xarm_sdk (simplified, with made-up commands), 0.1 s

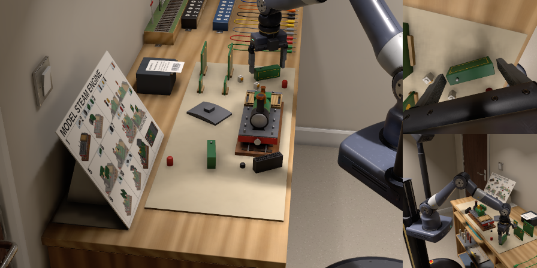R 630 58 896, 0 0 -100, -22 -98 0, 100. Base. Camera -940 1310 1904, 71 -45 -54, -54 -84 0
arm.set_servo_cartesian([630.4, 57.9, 895.7, 179.9, 0.1, -12.5])
arm.set_gripper_position(772)
base.move(0.0, 0.0, 0.0)

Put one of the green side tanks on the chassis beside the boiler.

arm.set_servo_cartesian([630.6, 57.7, 890.8, 179.9, 0.0, -12.6])
base.move(0.1, 0.0, 0.0)
